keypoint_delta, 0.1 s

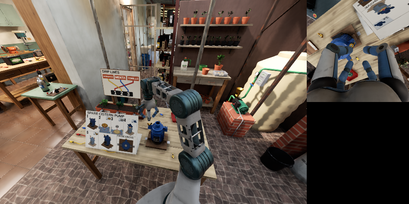R -35 531 566, 0 100 0, -10 0 99, 47, tips 0 -33 157, 34 0 157, 0 33 158, -34 0 158. Base. Camera 784, 0 58 81, 100 0 0

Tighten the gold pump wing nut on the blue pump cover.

R503502490510500507490500493t500505499i493500498m500493498r507500498 B500500500
